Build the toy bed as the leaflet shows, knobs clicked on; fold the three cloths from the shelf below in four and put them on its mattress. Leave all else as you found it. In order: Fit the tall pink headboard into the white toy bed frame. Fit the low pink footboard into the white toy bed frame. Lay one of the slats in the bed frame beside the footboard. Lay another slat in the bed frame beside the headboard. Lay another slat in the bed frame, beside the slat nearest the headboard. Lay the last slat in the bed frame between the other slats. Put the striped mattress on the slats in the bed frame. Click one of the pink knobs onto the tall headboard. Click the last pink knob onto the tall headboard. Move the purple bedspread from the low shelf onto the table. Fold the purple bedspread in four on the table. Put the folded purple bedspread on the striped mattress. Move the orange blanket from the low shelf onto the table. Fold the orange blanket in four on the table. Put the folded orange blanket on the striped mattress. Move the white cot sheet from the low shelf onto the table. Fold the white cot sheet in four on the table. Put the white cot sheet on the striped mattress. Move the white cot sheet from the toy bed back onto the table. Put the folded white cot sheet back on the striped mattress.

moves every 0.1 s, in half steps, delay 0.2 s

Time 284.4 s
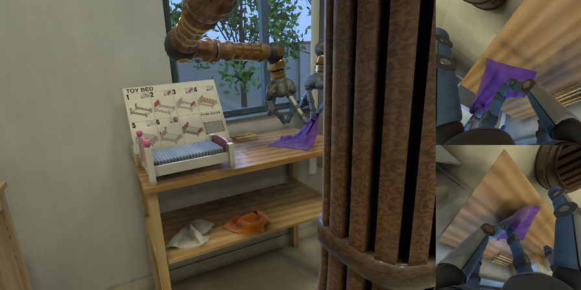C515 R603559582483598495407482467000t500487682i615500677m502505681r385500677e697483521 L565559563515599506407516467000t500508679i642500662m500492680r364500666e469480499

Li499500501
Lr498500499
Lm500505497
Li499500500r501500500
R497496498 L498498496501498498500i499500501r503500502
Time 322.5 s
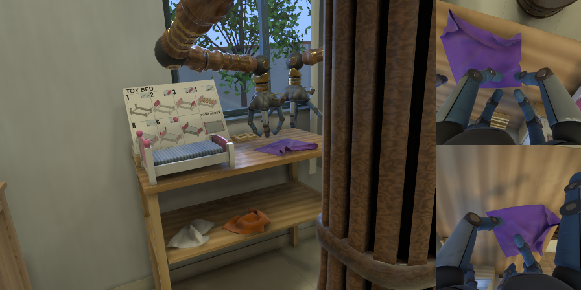C515 R581571593495600495468494405042t500469679i644500660m500531679r354500658e670480540 L545571565506600503484504401043t500531679i531500679m500469679r469500679e462484495

R484494525505478496500 L488494519498492506500
R487494520505482496500 L489494514500494504500
R489494514504486498500 L494496510499496502500e516494508
R492496509503492499500 L496496507499496502500e513494506
R496498502503496499500 Le511498505
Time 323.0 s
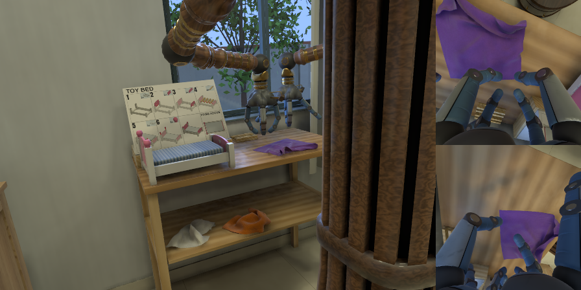C515 R577570601499600498489498401042t500469679i644500660m500531679r354500658e662477545 L541570571501600500492500400043t500531679i531500679m500469679r469500679e468482498

R498498499
hold
hold
R498504496 L496504495
R499510494500502500500 L494510494
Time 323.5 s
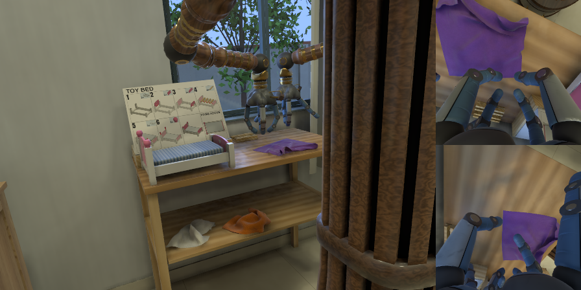C515 R576570602500600500494500400042t500469679i644500660m500531679r354500658e661477545 L541570572500600499494499400043t500531679i531500679m500469679r469500679e469480499

R497516493500504500500 L493516493
R497520493500504500500 L491522492500498500500
R498528492500506500500 L489528488500496500500
R498534492500506500500e488518500 L489534488
R497536493502504501500 L489536491
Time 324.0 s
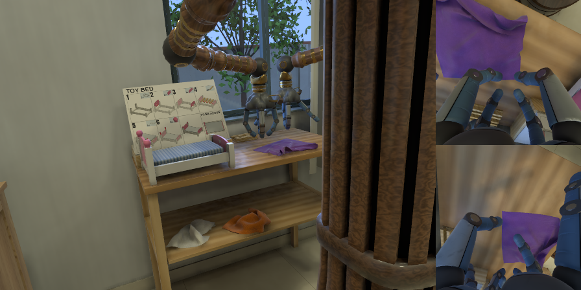C515 R575575602500600499491499400042t500469679i644500660m500531679r354500658e660479545 L539575571500600499495499400043t500531679i531500679m500469679r469500679e468483498

R496534495 L493536493500498500500e505516496
R499530494500502500500 L496530495e508512498
R500524496 L498524496e510514499
R501518498 L499520497e510512499
R499512497 L499514497
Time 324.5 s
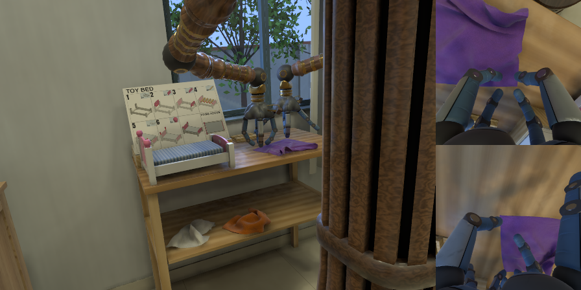C515 R575585601500600499487499401042t500469679i644500660m500531679r354500658e658484544 L537584569500600499496499400043t500531679i531500679m500469679r469500679e468487496

hold
hold
hold
R498498499
hold
R499500497 L499502497
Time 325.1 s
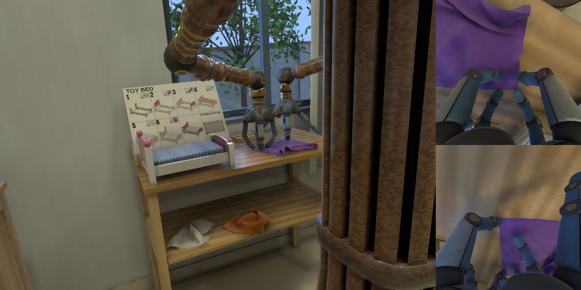C515 R575587600500600499487499401042t500469679i644500660m500531679r354500658e658486544 L537587569500600499496499400043t500531679i531500679m500469679r469500679e468489496

R499502497
R499502497 L499502497
R499502497 L499504497
R499502497 L499504497
R499504497 L499502497
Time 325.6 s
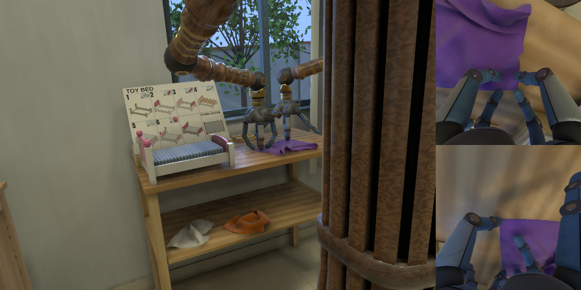C515 R575588601500600499487499401042t500469679i644500660m500531679r354500658e658486544 L537588569500600499496499400043t500531679i531500679m500469679r469500679e468489496

R499504497 L499502497
R499502497 L499504497
R499498497 L499498497
hold
hold
hold
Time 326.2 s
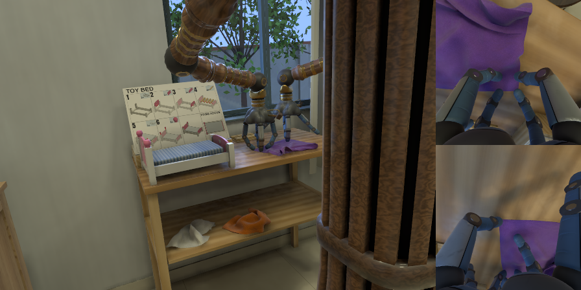C515 R575589601500600500487500401042t500469679i644500660m500531679r354500658e657487544 L538589569500600499496499400042t500531679i531500679m500469679r469500679e469490496

Rt500500501
hold
hold
R499502497 L498500499
L498502499
Rt500499500 L499502497
R498504496
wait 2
Rt500501500i502500498m500498500 Lt500498500i498500500m500501500r502500500
Rt500504500m500495500 L499504497t500495500i495500500m500504500r505500500
R496504495 L501504498t500495500r505500500
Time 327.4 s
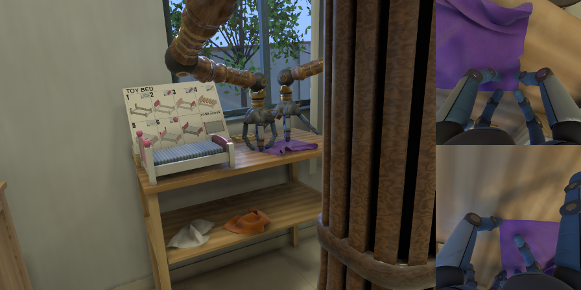C515 R575589601500600500487500401041t500470679i644500660m500531679r354500658e657487544 L537589569500600499496499400041t500531679i531500679m500470679r469500679e469490496

R495504492t500504501m500495500 L503502499t500495500i495500500m500504500r505500500
Rt500503501m500495500 L503502499t500495500i495500500m500504500r505500500
R496504495t500504500m500495500 L502502501t500495500i495500500m500504501r505500500
R494504494t500504500m500495500 L502504501t500495500i495500500m500504500r506500499
R495502492t500504501m500495500 L502504501t500495500i495500500m500504500r506500500
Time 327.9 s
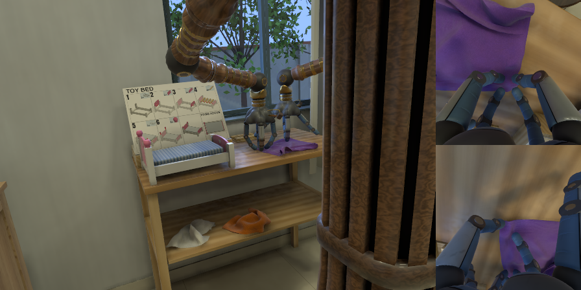C515 R575589600500600500487500401027t500477678i643500661m500524679r354500658e657487544 L538589570500600499496499400027t500523679i524500679m500476678r476500679e470490496

R495502492t500503501m500495500 L503504499t500495500i495500500m500504500r505500500
R496504495t500504501m500495500 Lt500495500i495500500m500504500r505500500
R494504494t500504500m500495500 L502504501t500495500i495500500m500504500r506500499
Rt500504501m500495500 L502504501t500495500i495500500m500505500r506500499
R494504494t500504501m500495500 L503504499i494500500m501505500r506500500
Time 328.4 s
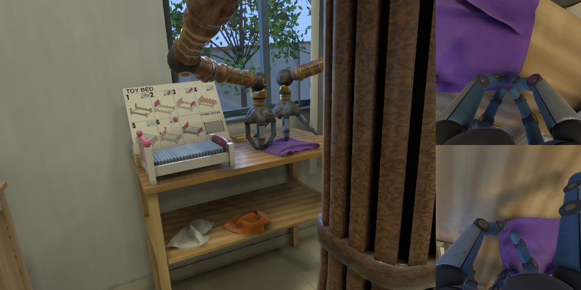C515 R574589599500600500487500401012t500485678i643500661m500516679r354500658e657487544 L539589570500600499496499400014t500515679i517500679m500482679r483500679e471490496

R494502494t500504501m500495500 L503504499t500500499i499501499m501505499r506500499
R494504494t500504500m500494500 L502504501m501506500r508500499
Rt500505500m500494500 Lm501506500r503500499
Rt500505500m499493501 L501504498m500506499r501500498
Rt500506501m499493500 Lm500508500
